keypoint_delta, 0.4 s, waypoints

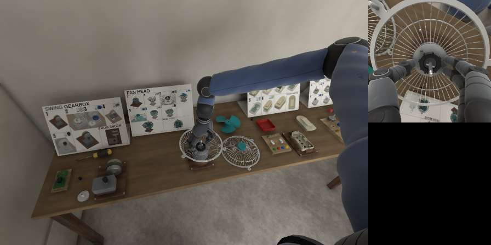R 89 760 591, -1 100 -1, -86 -2 -52, 67, tips 0 -45 177, 15 44 178, -15 44 179. Base. Camera 888, 0 71 71, 100 0 0

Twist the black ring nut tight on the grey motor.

R497500501446499535558499465i500500500m500501500 B500500500
